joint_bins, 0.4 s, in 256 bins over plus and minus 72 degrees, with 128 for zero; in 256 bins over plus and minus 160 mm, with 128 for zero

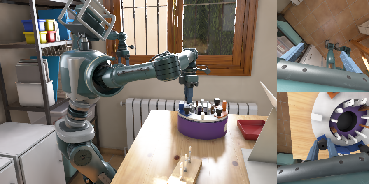R joints 125 68 -118 110 -77 91 58, 407 -337 121, -1 -1 -100, -33 -94 1, 25. L joints -20 124 29 112 122 -83 34, 385 324 186, 0 0 -100, 0 -100 0, 110. Torso joints 399. Base. Camera -310 -1176 465, 46 85 -27, 88 -48 -3

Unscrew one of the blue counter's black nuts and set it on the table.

125 129 132 128 127 129 44 40 128 128 128 128 128 128 128 255 128 128 128 128
